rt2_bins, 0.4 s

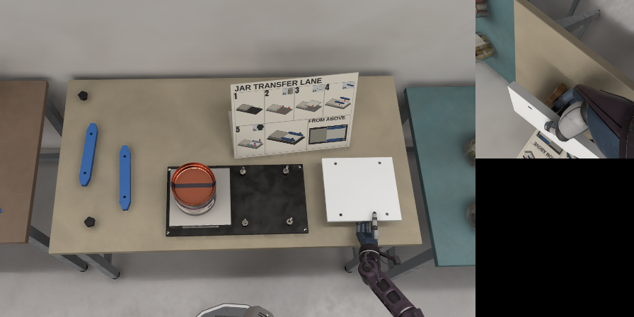R 496 -422 75, 96 -7 28, 28 -7 -96, 9, tips 12 28 103, 17 49 104, 0 50 106, -11 48 102, -23 48 92. Base. Camera 41 35 1608, 38 0 -93, 6 -100 3

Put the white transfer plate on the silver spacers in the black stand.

0 128 128 131 128 125 128 255 128 128 128 128 128 128 128 127 128 128 129 128 128 128 128 128 128 128
